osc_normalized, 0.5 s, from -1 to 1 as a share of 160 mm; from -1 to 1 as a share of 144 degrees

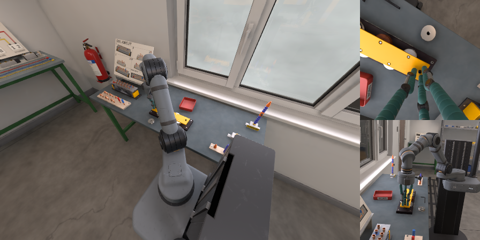R 479 -378 56, 0 0 -100, 31 95 0, 19. Base. Head -59 49. Camera -20 102 669, 34 -56 -75, -86 -51 0

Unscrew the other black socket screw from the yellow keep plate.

[-0.002, 0.000, 0.002, 0.003, -0.003, -0.435, 0.71, 0.000, 0.000, 0.000, 0.000, 0.000]
